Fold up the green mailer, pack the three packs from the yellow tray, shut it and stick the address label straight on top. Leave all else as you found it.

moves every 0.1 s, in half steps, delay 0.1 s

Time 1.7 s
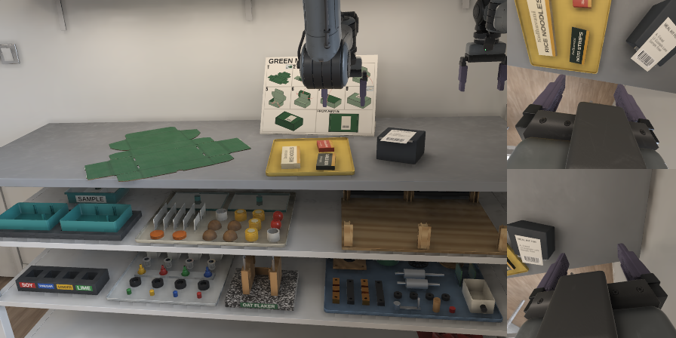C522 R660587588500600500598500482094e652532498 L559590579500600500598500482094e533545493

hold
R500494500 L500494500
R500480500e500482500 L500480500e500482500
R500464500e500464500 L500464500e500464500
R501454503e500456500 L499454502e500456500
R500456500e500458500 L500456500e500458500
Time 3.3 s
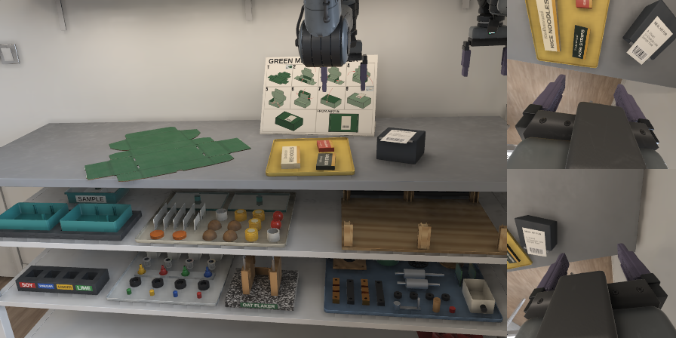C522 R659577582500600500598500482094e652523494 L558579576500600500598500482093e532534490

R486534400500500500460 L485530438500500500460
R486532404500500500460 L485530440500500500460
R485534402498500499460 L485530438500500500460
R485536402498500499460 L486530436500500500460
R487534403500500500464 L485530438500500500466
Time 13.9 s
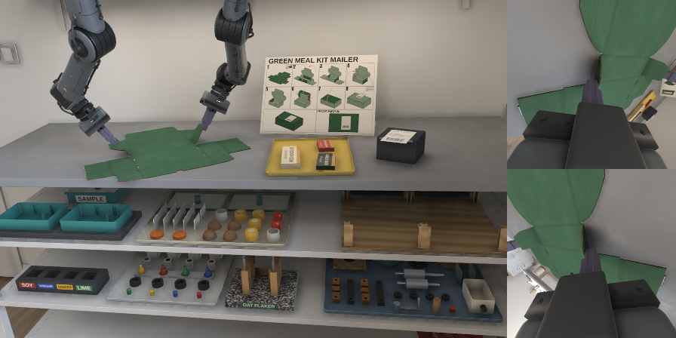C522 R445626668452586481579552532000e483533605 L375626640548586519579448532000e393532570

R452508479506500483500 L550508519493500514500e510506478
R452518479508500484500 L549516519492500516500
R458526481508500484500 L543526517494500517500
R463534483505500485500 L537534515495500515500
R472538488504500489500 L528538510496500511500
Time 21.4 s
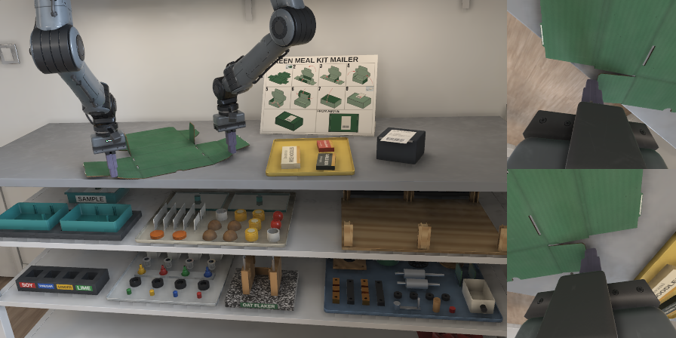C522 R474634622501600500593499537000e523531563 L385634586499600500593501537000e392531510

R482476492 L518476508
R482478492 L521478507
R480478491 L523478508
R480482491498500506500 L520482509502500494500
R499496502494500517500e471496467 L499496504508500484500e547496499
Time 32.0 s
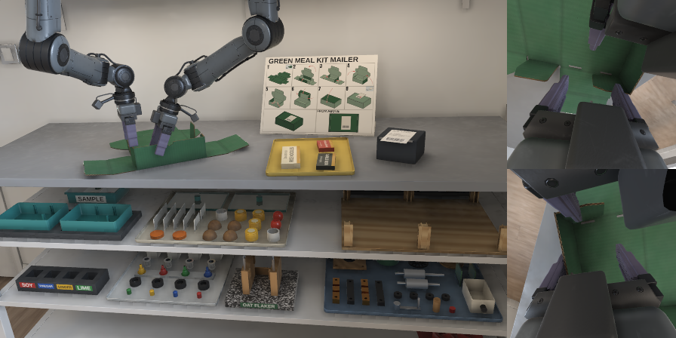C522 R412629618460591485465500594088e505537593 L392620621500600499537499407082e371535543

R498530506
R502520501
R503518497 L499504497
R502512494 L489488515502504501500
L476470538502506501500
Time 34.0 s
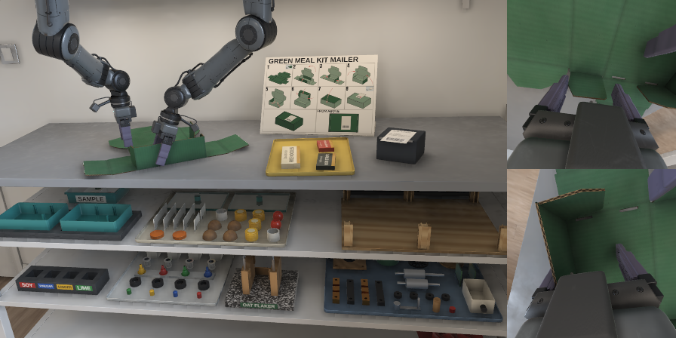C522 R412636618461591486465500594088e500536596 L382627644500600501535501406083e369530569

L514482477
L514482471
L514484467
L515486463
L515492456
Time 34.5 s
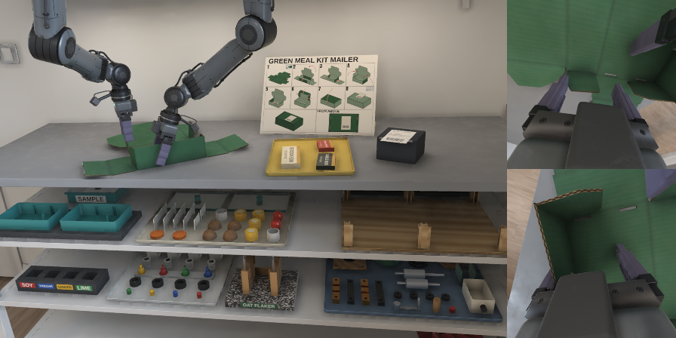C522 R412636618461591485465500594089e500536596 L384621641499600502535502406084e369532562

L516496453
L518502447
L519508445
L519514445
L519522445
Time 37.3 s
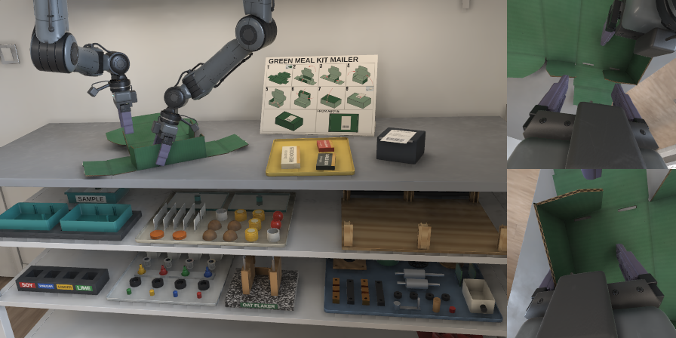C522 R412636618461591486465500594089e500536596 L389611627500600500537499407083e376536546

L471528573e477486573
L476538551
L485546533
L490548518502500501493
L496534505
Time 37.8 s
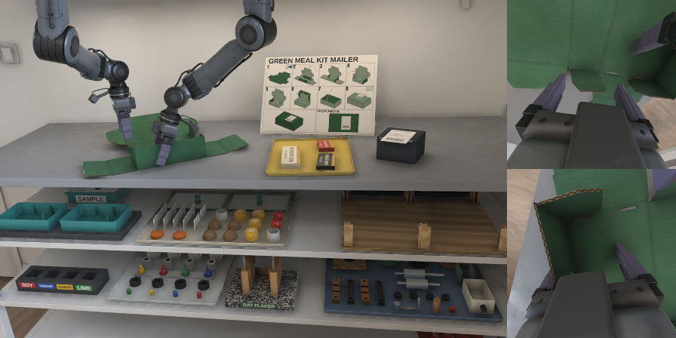C522 R412636618461591486465500594089e500536596 L383621643500600499537499407094e371532563

L499514497
L503504491
L506502487
L507500486
L507498486
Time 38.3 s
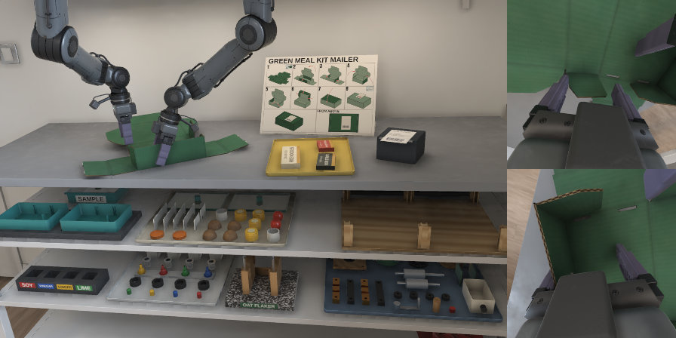C522 R412636618461591486465500594089e500536596 L383624641500600500537500407083e370532564

L507494479
L508492475
L510492472
L510492470
L511494468
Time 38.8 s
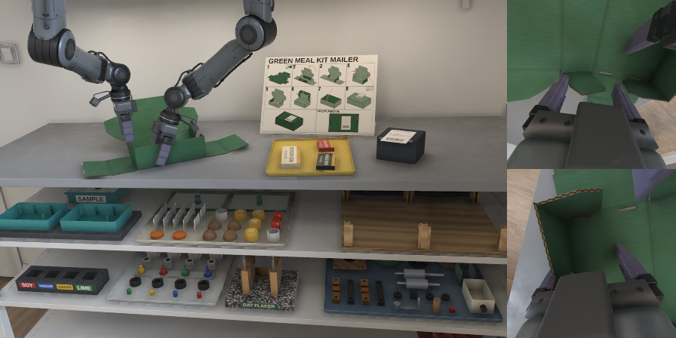C522 R412636618461591486465500594089e500536596 L385621637500600502538502407083e370533558

L514496467
L514500467
L512502466
L512506464
L513508462
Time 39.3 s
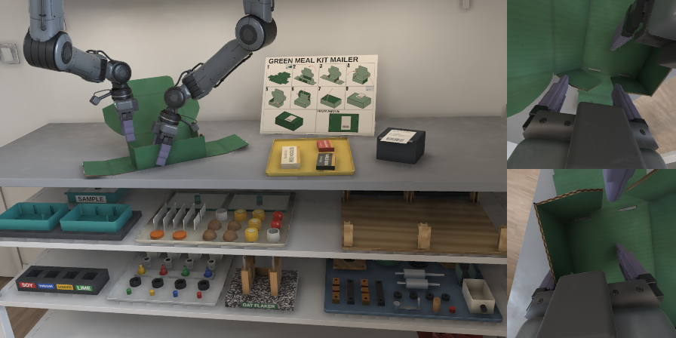C522 R412636618461591486465500594089e500536596 L388618630500600502537502407083e371534550

L513512462
L513514462
L513518462
L512520464494500498496
L509518474
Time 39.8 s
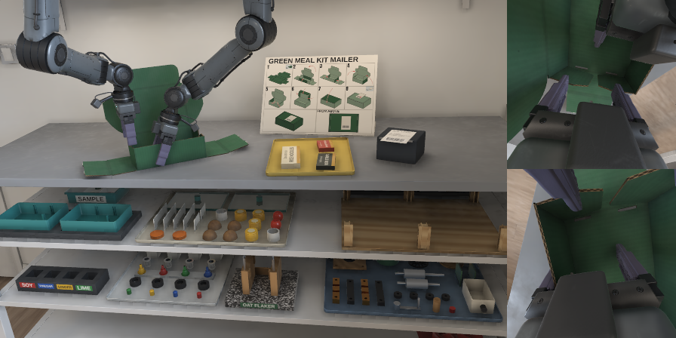C522 R412636618461591486465500594089e500536596 L391619622499600502537502407083e370535543

L505514485
L504512489
hold
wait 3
L501510496
R501510498 L501508498498502499500
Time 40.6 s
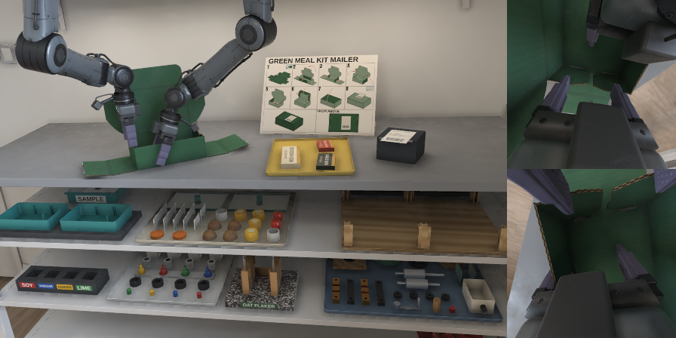C522 R412636618461591486465500594089e500536596 L392620620500600501538501407079e370535542

R503496497499498502500
R506476496499496502500
R509440499
R516414501499500502460e542502470
R530414510498502499460
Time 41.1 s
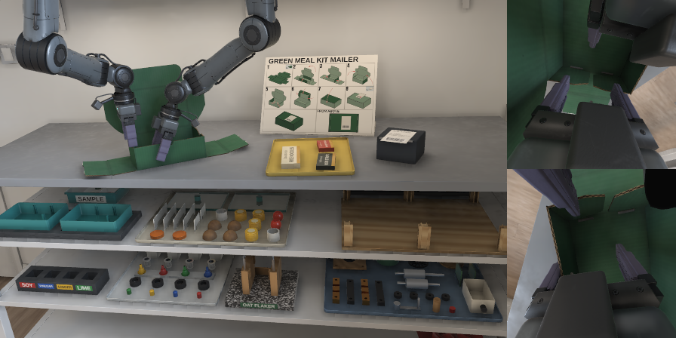C522 R412630618461591485463500593088e504537594 L392620620500600501537501407079e370535542

R540430518499508497460
R550454528498520495500
R556478528494530492460
R561492531495534490460
R560498533496536488460
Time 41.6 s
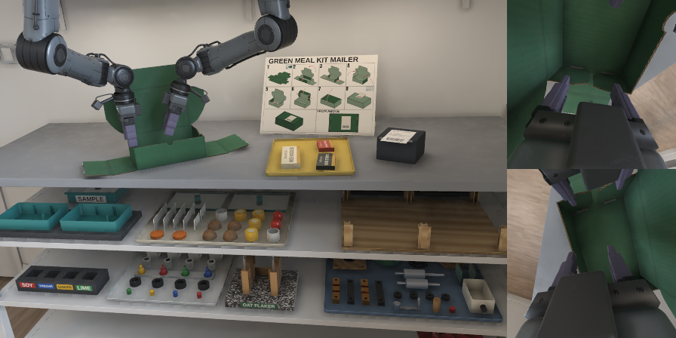C522 R424614623462592488477503597051e514536587 L392620620500600501537501407079e370535542

R562500534496536488463
R562500534495536490500
R562502534495536490500
R560502533496536488500e508498475
R560502533498536489500
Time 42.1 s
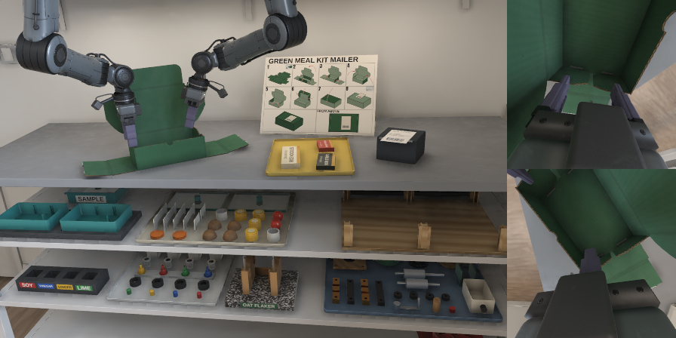C522 R441613632469595496511508599000e520535581 L392620620500600501537501407079e370535542

R560504533497536490500
R562506534495536490500
R560506533495536490500
R560508533496534488500
R560508533496534488500
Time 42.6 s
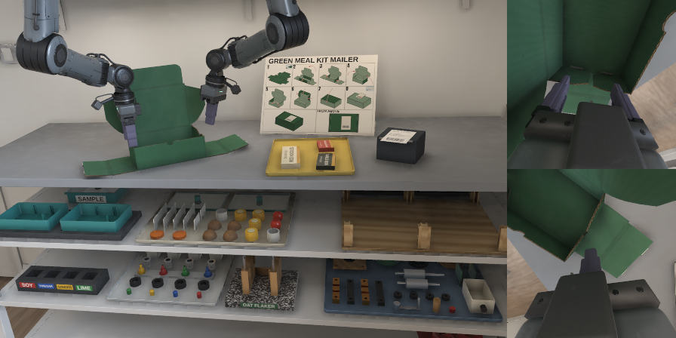C522 R458614642478598501545509589000e520535576 L392620620500600501537501407079e370535542

R560508533496536488500
R559508533497536490500
R557514532497536490500
R553524531496536488500
R549534529496536488500
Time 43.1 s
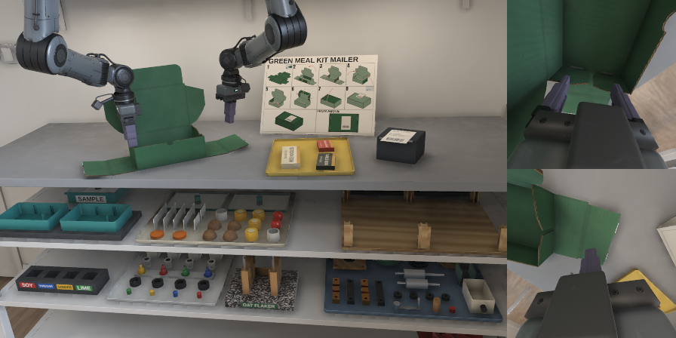C522 R474617651488599503573507568000e519535576 L392620620500600501537501407079e370535542

R544542526495536490500
R540548520495536490500
R537548517498532489500
R522530510498520493500
hold
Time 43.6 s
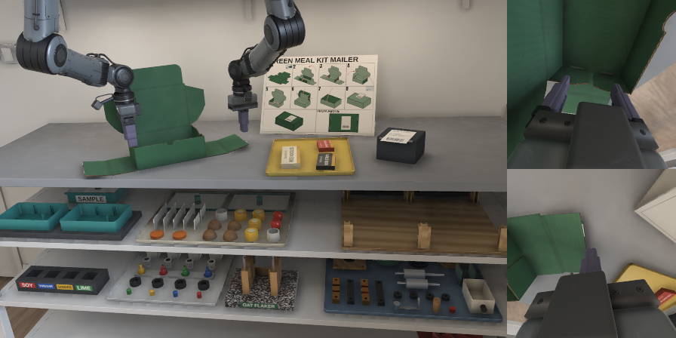C522 R485629657499600500592501540000e519536583 L392620620500600501537501407079e370535542

R500500500
hold
hold
hold
R500520500
R501540503499498502500
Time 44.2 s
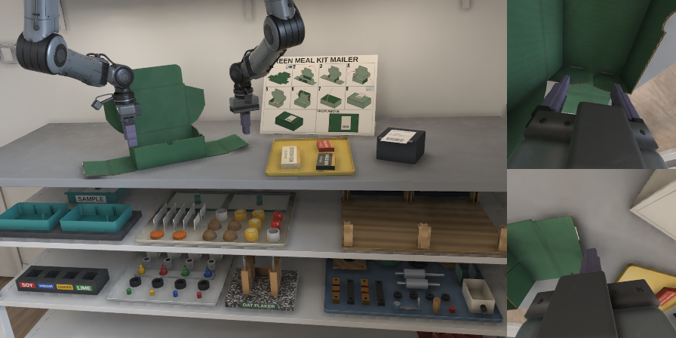C522 R486630658500600500593500537000e519536584 L392620620500600501537501407079e370535542

R499536502495500513500
R496522501492500525500
R491512495494500519500
R489504494497500508500
R486500493
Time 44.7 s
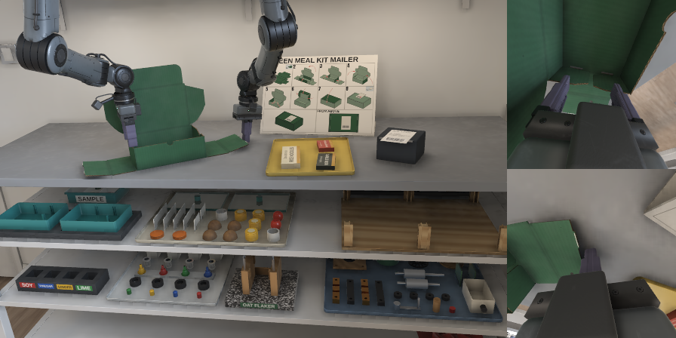C522 R485637657487599495592514537000e515536588 L392620620500600501537501407079e370535542

R487498495499500502500
R489492496494500513500
R491484495488500528500
R489478494486500533500
R487474494486500533500
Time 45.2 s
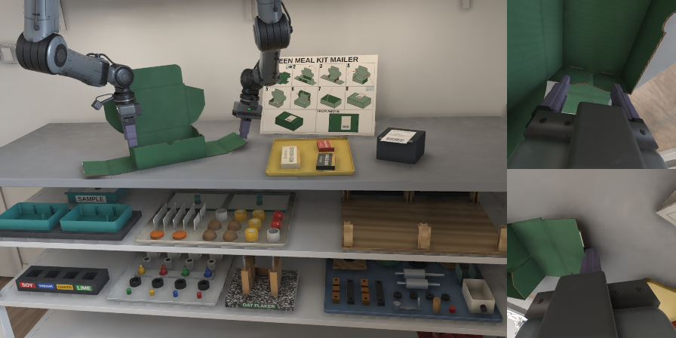C522 R482635656474596490589528535000e511537589 L392620620500600501537501407079e370535542

R485472495487500532500
R483470494489500526500
R479466493493500514500
R474462489
R468460487
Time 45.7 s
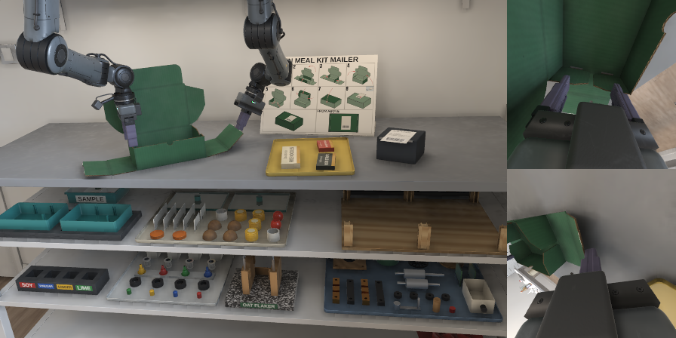C522 R478626654454587482581550532000e504537597 L392620620500600501537501407079e370535542

R465458484
R458458481503498491500
R452460479506498481500
R445464477511500474500
R438470477513502468500
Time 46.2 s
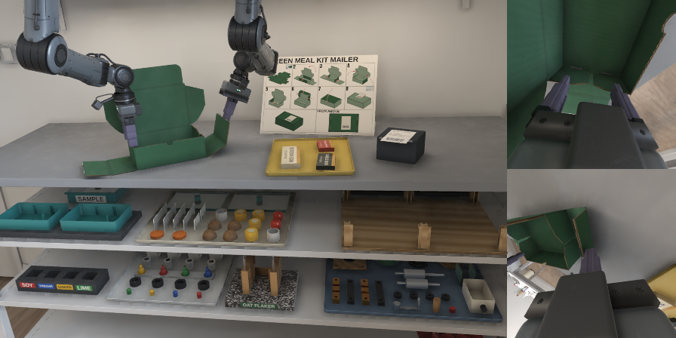C522 R467615650462591485585541534000e494537587 L392620621500600501537501407079e370535542

R434474475514500467500
R434478475513500468520
R441484476515500469500
R450492479515500467540
R463500483513500479500
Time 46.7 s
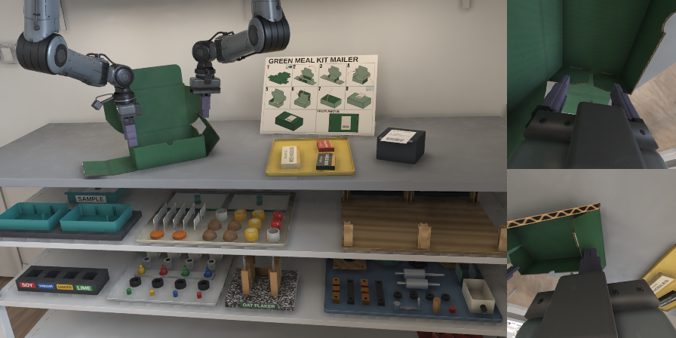C522 R451609644493600497593507537007e508537579 L392620620500600501537501407079e370535542

R468506489514500496540
R468512493517500506531
R468516500522500510529
R473522504525498513500e552482564
R483526507527498513500
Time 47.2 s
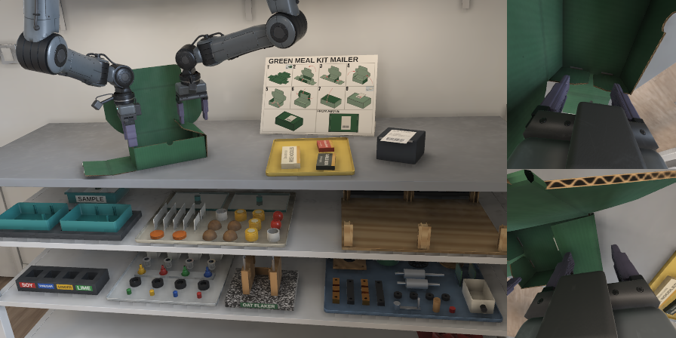C522 R442611642495599515593499537072e521535594 L392620620500600501537501407079e370535542

R489528507530500512500
R492526510530500512500
R496528511530500512500
R500532513528500512494
R502534511519500506500
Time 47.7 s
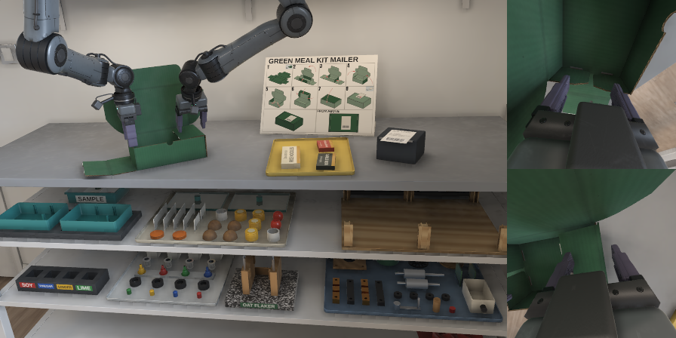C522 R439619645484590541593500537072e529530611 L392620620500600501537501407079e370535542

R504534506509500503483
R503534503
R509536503501500498489
R504532501e483504501
R503530499499500497491
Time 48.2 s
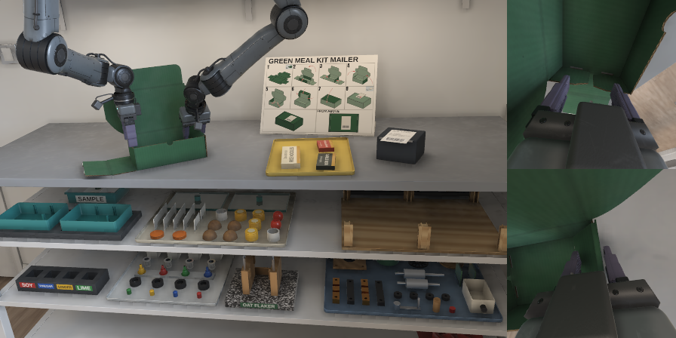C522 R440628646481586547593500537045e525531612 L392620620500600501537501407079e370535542

R503524499
R503518499500500500491
R506510500
R506506500500500500490
R510502501499500497490
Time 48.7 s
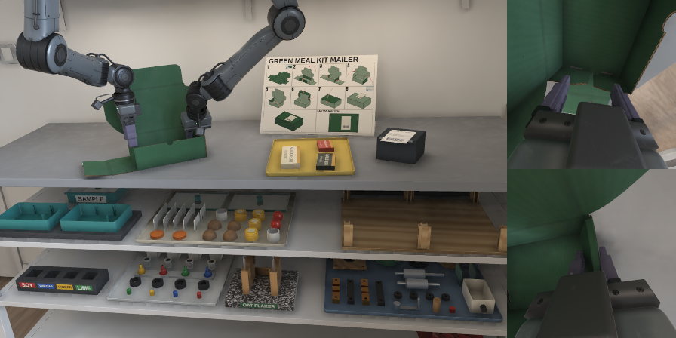C522 R440632647480586547593501537029e522531611 L392620620500600501537501407079e370535542

R512500502499500496490
R514498503502500494490
R511498504503500492490
R509498503502500494490
R508498503501500496492
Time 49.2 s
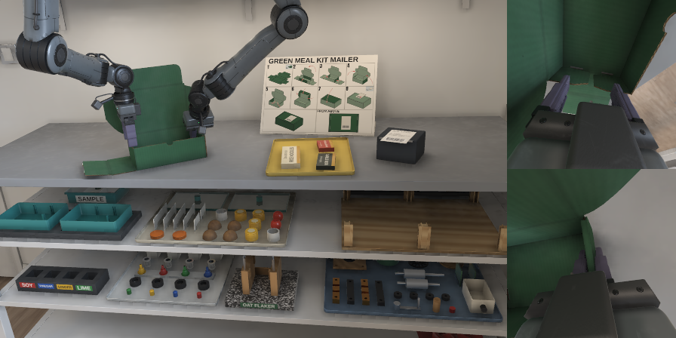C522 R442631647480586546593502537017e525531612 L392620621500600501537501407079e370535542

R506498502501500496492
R506498502501500496493
R504498501501500498493
R504498501501500498493
R504500501501500498493
hold
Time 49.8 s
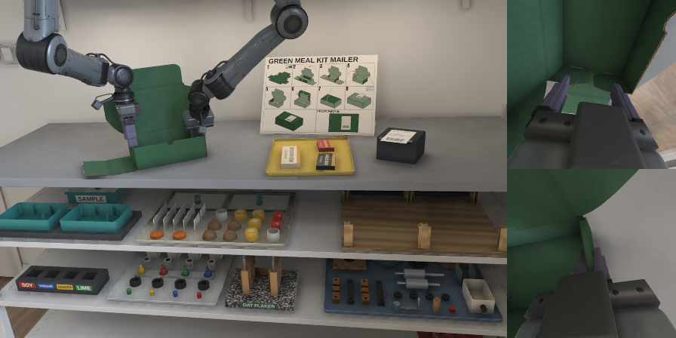C522 R443631647481586547593500537013e525530612 L392620621500600501537501407079e370535542

hold
hold
R502508501500500500507
R501518498
R501528498
R501538498
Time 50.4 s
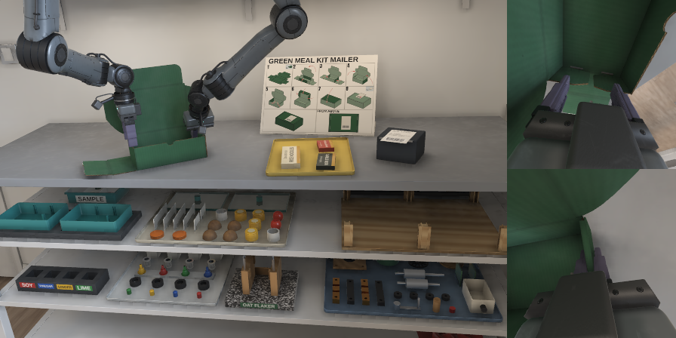C522 R443631647482586547593500537013e524531612 L392620621500600501537501407079e370535542

R501540498498498499507
R501532498500498500507
hold
R500524500504498501520
hold
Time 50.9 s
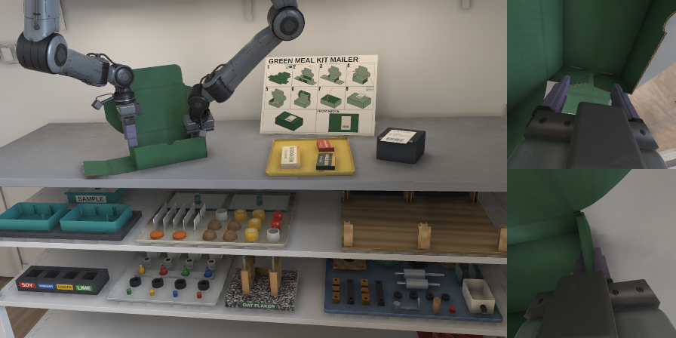C522 R443635647483587545593500537014e522531611 L392620621500600501537501407079e370535542

hold
R501520503506500502500
R503520503506500500500
R509516505512500489500
R514512507515500480500
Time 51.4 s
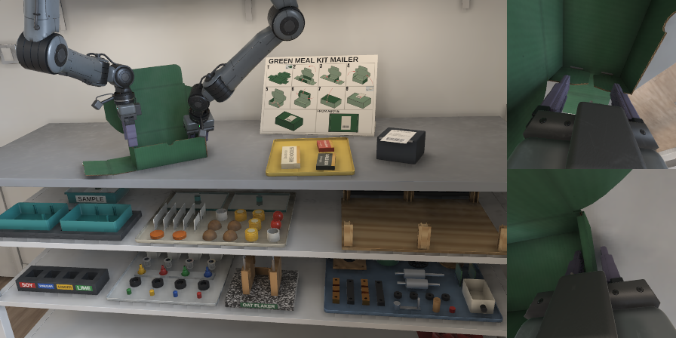C522 R443635647483588544593500537034e522531611 L392620621500600501537501407079e370535542

R511514506513500486500
hold
R503508503
R503500503
hold
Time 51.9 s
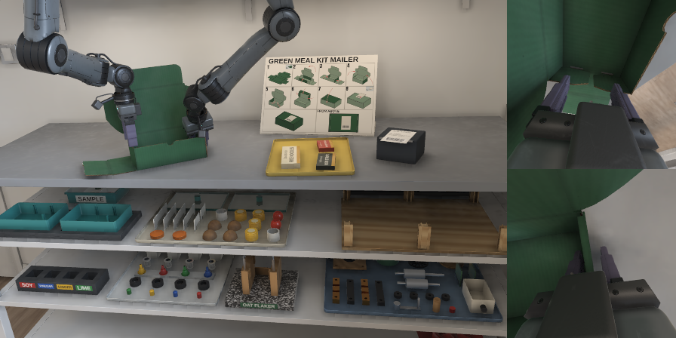C522 R444635648491587548592489537034e519532611 L392620621500600501537501407079e370535542

R502502501
hold
hold
L497496497
L497480497498496499460
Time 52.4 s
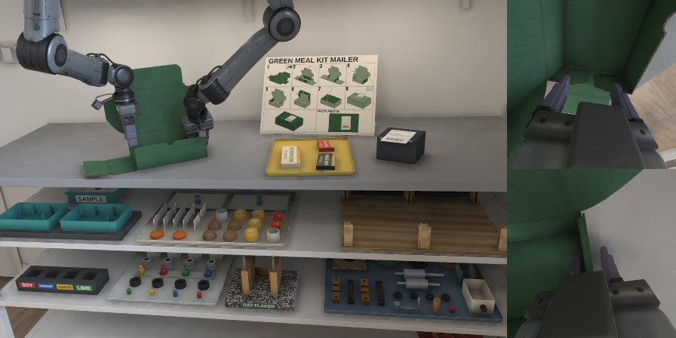C522 R444634648491586550592488537034e519532611 L392620621500600501537501407079e370535542

L491470495500484500460
L484472492500470500460
L471482486500464500500
L465492486500464500460
L459498484499462502460
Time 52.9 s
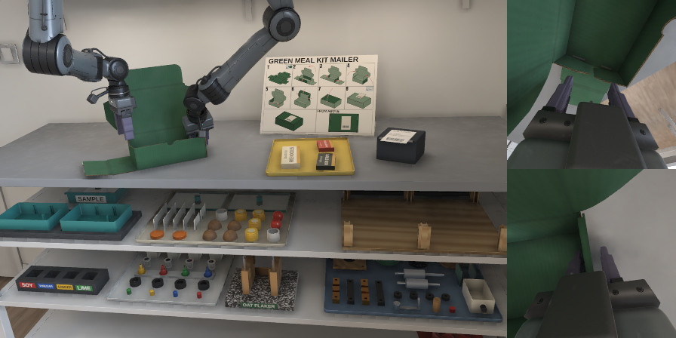C522 R445634648491586550592488537034e519532611 L388614619501600500554500416061e375536537

L459500484499462502460
L458502481500464500468
L457500483500464500500
L460500482500462500500
L460502482500462500500
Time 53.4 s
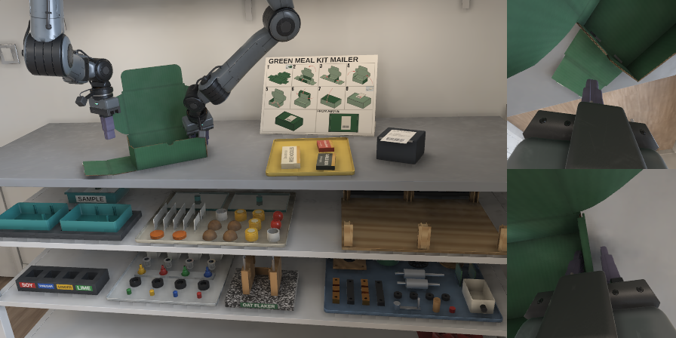C522 R444634648491586550592488537034e519532611 L377613614500600500580500440000e379536530

L458506481500464500500
L459508484500464500500
L461514485500462500500
L463518485500462500500
L461520485499464502500
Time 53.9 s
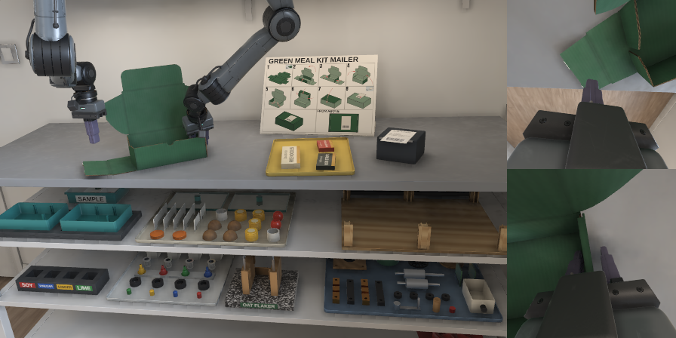C522 R444634648491586550592488537034e519532611 L365615610501600500596500472000e382535527

L462520483499464502500
L463522483500462500500
L467522486500462500500
L470528488500464500500
L476532490500464500500
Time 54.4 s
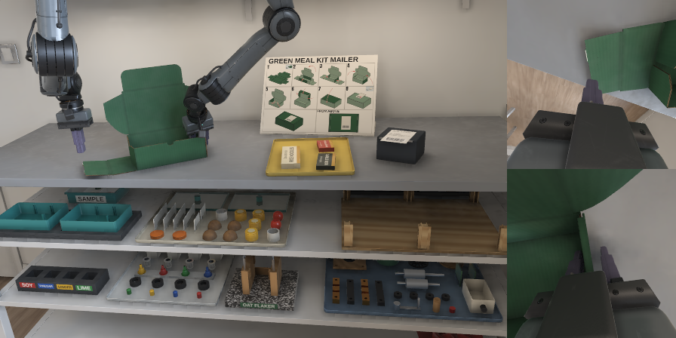C522 R444634648491586550592488537034e519532611 L355621605500600500600500508000e383535527

L482538492500464500500
L487538495499466502500
L493524496499478502500
L499508497
hold
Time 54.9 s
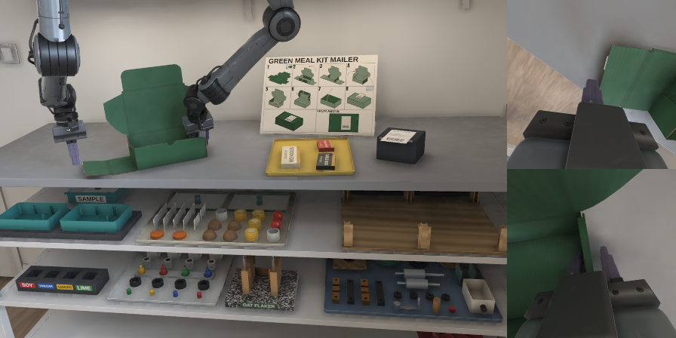C522 R444634648491586550592488537034e519532611 L350630604500600500593500537000e383536530

hold
L500500500
Le482498496
Le462496493
Le453494495
